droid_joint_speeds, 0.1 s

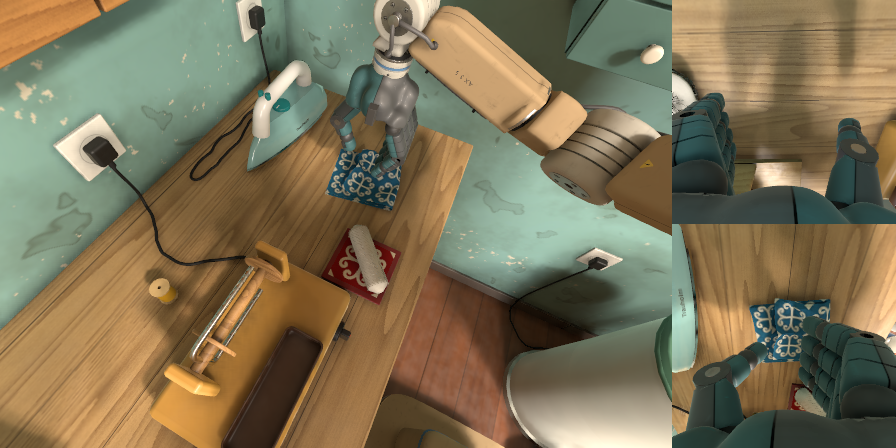R joints 34 49 74 -134 107 -8, 563 -536 88, 4 1 -100, -99 -9 -4, 49, tips 0 -39 180, 43 36 184, 14 36 184, -14 36 184, -43 36 184. L joints 51 16 64 18 -110 98, 661 242 78, 2 0 -100, -1 -100 0, 156, tips 0 97 180, 43 -93 183, 14 -93 183, -14 -93 183, -43 -93 183. Torso joints 498. Camera 443 -73 558, 17 -48 -86, -89 -44 7

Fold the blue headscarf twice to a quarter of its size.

[0.18, -0.14, -0.29, -0.22, 0.03, 0.01, 0.68, 0.000, 0.000, 0.000, 0.000, 0.000, 0.000, 0.000, 0.000, 0.000, 0.000, 0.000, 0.000, 0.000, 0.000, 0.000, 0.00, 0.00, 0.00, 0.00, 0.00, 0.00, 0.00, 0.000, 0.000, 0.000, 0.000, 0.000, 0.000, 0.000, 0.000, 0.000, 0.000, 0.000, 0.000, 0.000, 0.000, 0.000, 0.000]
